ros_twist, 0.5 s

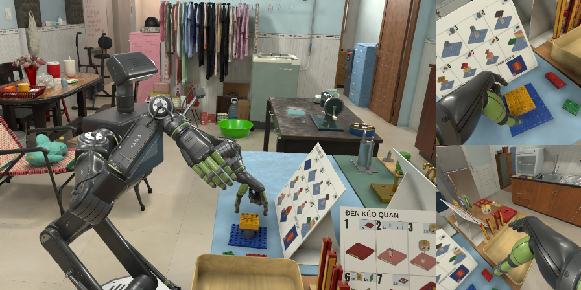R 528 -295 353, 50 41 -76, 64 -77 0, 96, tips 15 -12 123, 21 106 124, 4 106 125, -13 107 122, -28 104 102. L 529 -20 93, 6 -25 -97, -97 -26 1, 55, tips 15 1 124, 15 -95 125, 6 -43 69, -10 -41 59, -22 -39 53. Base. Camera 850 -1145 739, -35 88 -33, 92 38 3

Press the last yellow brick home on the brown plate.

right_twist: {linear: {x: 0.000, y: 0.000, z: 0.000}, angular: {x: 0.00, y: 0.00, z: 0.00}}
right_gripper: {position: 0.096}
right_thumb: {thumb_x: 0.000, thumb_y: 0.000, thumb_z: 0.000}
right_index: {index_x: 0.000, index_y: 0.000, index_z: 0.000}
right_middle: {middle_x: 0.000, middle_y: 0.000, middle_z: 0.000}
right_ring: {ring_x: 0.000, ring_y: 0.000, ring_z: 0.000}
right_little: {little_x: 0.000, little_y: 0.000, little_z: 0.000}
left_twist: {linear: {x: 0.083, y: 0.023, z: 0.003}, angular: {x: 0.46, y: 0.11, z: 0.00}}
left_gripper: {position: 0.054}
left_thumb: {thumb_x: 0.000, thumb_y: -0.004, thumb_z: 0.000}
left_index: {index_x: 0.000, index_y: 0.000, index_z: 0.000}
left_middle: {middle_x: 0.000, middle_y: 0.000, middle_z: 0.003}
left_ring: {ring_x: 0.000, ring_y: 0.005, ring_z: 0.011}
left_little: {little_x: 0.003, little_y: 0.002, little_z: 0.009}
cmd_vel: {linear: {x: 0.000, y: 0.000}, angular: {z: 0.000}}
